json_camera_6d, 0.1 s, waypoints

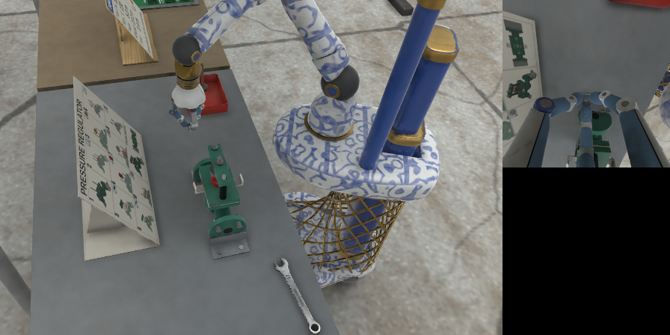R -179 -127 1307, -8 65 76, 99 16 -3, 13, tips 0 -14 146, 13 7 146, -13 7 146. Base. Camera 1063, 7 -65 -76
{"arm": {"position": [-0.179, -0.127, 1.307], "rotation": [0.139, -0.743, 0.655, 0.987, 0.157, -0.032], "gripper": 0.013, "thumb": [0.000, -0.014, 0.146], "index": [0.013, 0.007, 0.146], "middle": [-0.013, 0.007, 0.146]}, "base": [0.000, 0.000, 0.000]}

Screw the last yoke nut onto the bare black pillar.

{"arm": {"position": [-0.155, -0.130, 1.235], "rotation": [-0.009, -0.760, 0.649, 0.998, 0.036, 0.057], "gripper": 0.000, "thumb": [0.000, -0.010, 0.144], "index": [0.007, 0.005, 0.143], "middle": [-0.007, 0.004, 0.143]}, "base": [0.000, 0.000, -0.001]}
